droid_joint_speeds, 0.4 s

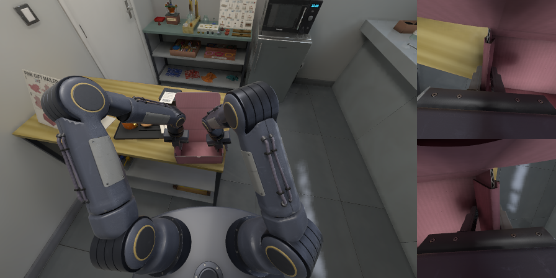R joints -39 60 -25 92 -14 46 34, 471 -71 29, 0 -25 -97, 0 -97 25, 35. L joints -2 45 11 101 -46 49 45, 469 156 51, 1 9 -100, 1 -100 -9, 16. Torso joints 553. Base. Head 0 54. Camera 43 2 717, 58 0 -81, 0 -100 0

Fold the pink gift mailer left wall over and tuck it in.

[0.00, 0.00, 0.00, 0.00, 0.00, 0.00, 0.00, 0.68, 0.00, 0.00, 0.00, 0.00, 0.00, 0.00, 0.00, 0.99, 0.000, 0.000, 0.000, 0.000, 0.00, 0.00]
